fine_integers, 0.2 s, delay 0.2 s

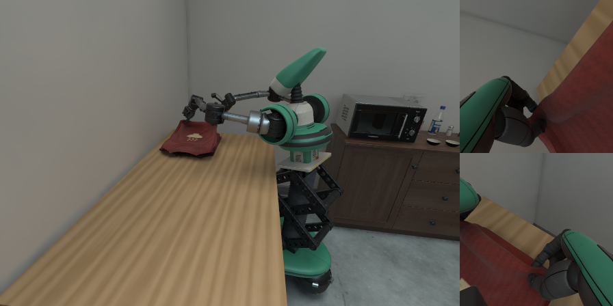R 621 81 917, 19 43 -88, 74 -65 -15, 0, tips 13 39 123, 16 57 124, 7 45 63, -10 43 56, -22 42 51. L 765 192 915, 37 36 -86, -67 74 2, 0, tips 17 -39 123, 16 -58 124, 7 -45 62, -10 -43 56, -22 -42 51. Base. Camera -498 1199 1434, 59 -69 -42, -75 -66 4
62083,8142,91707,-25411,-10981,-5083,0,1338,3932,12287,1609,5698,12414,680,4490,6294,-972,4333,5563,-2197,4174,5103,76512,19202,91478,-9337,24567,2889,0,1682,-3938,12311,1592,-5796,12441,672,-4496,6243,-992,-4333,5581,-2179,-4190,5119,0,0,0

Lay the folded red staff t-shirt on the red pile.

62775,7232,89346,-24963,-10412,-4595,0,1713,5134,11870,1811,4393,11906,677,4500,6299,-982,4356,5544,-2142,4110,5175,77243,18328,89088,-8992,24812,3871,0,1637,-5243,11807,1826,-4347,11874,668,-4479,6264,-1003,-4360,5560,-2137,-4161,5158,6,3,-4
